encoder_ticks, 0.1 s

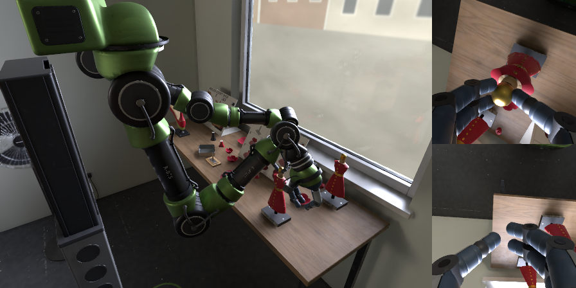R joints 16 7 127 -32 -104 -129, 477 -381 1188, 17 3 -98, -18 98 0, 7, tips 0 -13 145, 12 11 146, -12 11 147. L joints -29 54 31 -16 -101 -47, 667 -99 1079, 7 -29 -95, -25 92 -30, 17, tips 0 16 145, 12 -17 146, -12 -18 146. Torso joints 823. Base. Camera -54 -763 1737, 45 75 -49, 85 -52 -2
2226,2129,3494,1678,868,584,7,0,-13,145,12,11,146,-12,11,147,1723,2668,2404,1865,895,1511,17,0,16,145,12,-17,146,-12,-18,146,823,0,0,2048

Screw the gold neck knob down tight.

2227,2129,3494,1679,869,584,7,0,-13,145,12,12,147,-12,11,146,1724,2675,2391,1797,1038,1138,2,0,9,142,12,-12,144,-12,-12,144,823,0,0,2048
